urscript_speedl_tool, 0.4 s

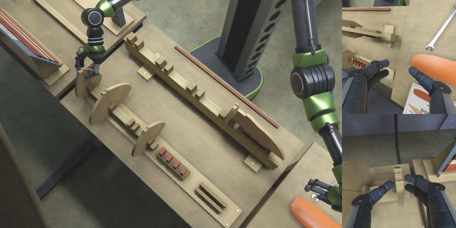R -369 1239 630, -50 76 -41, -70 -7 71, 23, tips 0 -20 145, 12 20 146, -12 20 146. L 489 1163 132, -31 91 28, 73 42 -54, 41, tips 0 29 146, 12 -29 147, -12 -29 147. Base. Camera 1424, -1 94 34, 100 1 0

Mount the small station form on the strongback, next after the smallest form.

speedl(in_tool([-0.002, -0.001, 0.006, 0.00, 0.00, 0.00]), a=5) # right
rq_move(233) # right
set_thumb([0.000, 0.001, 0.006]) # right
set_index([0.000, -0.006, 0.004]) # right
set_middle([0.000, -0.008, 0.004]) # right
speedl(in_tool([0.000, 0.000, 0.000, 0.00, 0.00, 0.00]), a=5) # left
rq_move(172) # left
set_thumb([0.000, 0.000, 0.000]) # left
set_index([0.000, 0.000, 0.000]) # left
set_middle([0.000, 0.000, 0.000]) # left
set_base([0.000, 0.000, 0.000])
